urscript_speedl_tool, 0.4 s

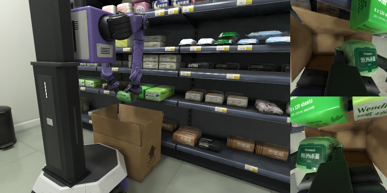R -80 311 1236, -9 88 46, 87 29 -39, 0. L -191 309 1304, 45 88 14, 75 -29 -59, 0. Camera 862, 0 23 97, 100 -1 0

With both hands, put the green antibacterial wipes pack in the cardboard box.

speedl(in_tool([-0.022, 0.065, 0.191, 0.01, 0.14, -0.06]), a=5) # right
rq_move(255) # right
speedl(in_tool([-0.023, -0.065, 0.191, 0.00, 0.14, 0.03]), a=5) # left
rq_move(255) # left
